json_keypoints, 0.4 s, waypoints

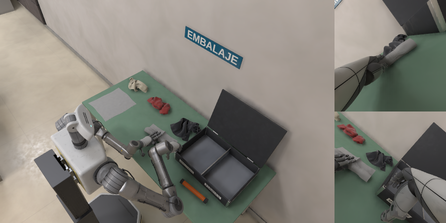R 551 -171 149, -1 0 -100, 100 9 -1, 79, tips 11 3 134, 25 98 135, 7 99 135, -11 99 132. L 564 61 -26, 35 2 -94, -93 -6 -35, 40, tips 30 -104 102, 29 -155 104, 5 -166 110, -19 -156 106. Base. Camera -128 -791 1603, 47 47 -75, 73 -69 2
{"right": {"points": [551.5, -171.2, 268.7, 501.5, -175.6, 149.0, 600.2, -166.9, 148.5], "thumb": [10.8, 3.2, 134.0], "index": [24.8, 98.4, 135.4], "middle": [6.6, 98.6, 135.5], "ring": [-11.3, 99.1, 131.7]}, "left": {"points": [521.3, 57.7, 86.5, 535.3, 58.7, -36.5, 591.7, 62.6, -15.2], "thumb": [30.3, -104.0, 101.9], "index": [28.7, -155.4, 104.0], "middle": [4.8, -165.8, 110.2], "ring": [-19.0, -155.8, 105.6]}, "base": [0.0, 0.0, 0.000]}

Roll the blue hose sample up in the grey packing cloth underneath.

{"right": {"points": [551.8, -171.2, 268.6, 501.7, -175.6, 148.8, 600.5, -166.8, 148.3], "thumb": [11.3, 3.2, 134.0], "index": [24.7, 98.6, 135.4], "middle": [6.6, 98.8, 135.5], "ring": [-11.2, 99.3, 131.7]}, "left": {"points": [523.7, 58.5, 96.4, 536.5, 59.3, -26.5, 592.3, 63.2, -6.3], "thumb": [29.6, -103.0, 103.2], "index": [28.8, -151.5, 108.5], "middle": [4.8, -165.7, 110.3], "ring": [-18.9, -156.6, 105.5]}, "base": [-0.1, 0.0, 0.000]}
